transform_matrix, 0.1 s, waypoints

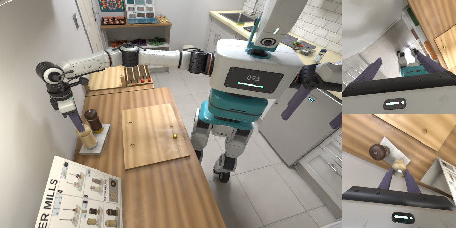R 410 -684 178, 0 0 -100, 70 71 0, 41. L 345 140 382, 0 0 -100, 0 -100 0, 128. Base. Camera 761 -215 719, -69 -13 -71, -23 97 4
right matrix: -0.712 0.702 0.001 0.410 0.702 0.712 0.001 -0.684 -0.001 0.001 -1.000 0.178; gripper: 0.041
left matrix: 1.000 0.000 0.000 0.345 0.000 -1.000 0.000 0.140 0.000 0.000 -1.000 0.382; gripper: 0.128
base: 0.000 0.000 0.000

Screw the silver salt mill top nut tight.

right matrix: -0.711 0.703 0.001 0.411 0.703 0.711 0.000 -0.684 -0.001 0.001 -1.000 0.177; gripper: 0.014
left matrix: 1.000 0.000 0.000 0.345 0.000 -1.000 0.000 0.139 0.000 0.000 -1.000 0.382
